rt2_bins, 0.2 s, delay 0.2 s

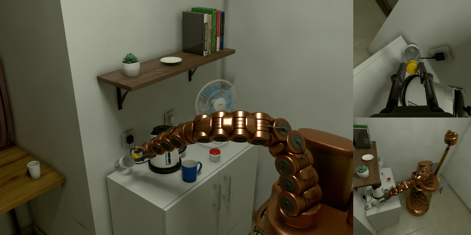R 198 -741 160, -4 -79 -61, -49 -51 70, 30. Camera 1157 373 1042, -68 -60 -42, -66 75 -2

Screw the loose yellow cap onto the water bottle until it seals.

0 128 128 128 128 125 127 255
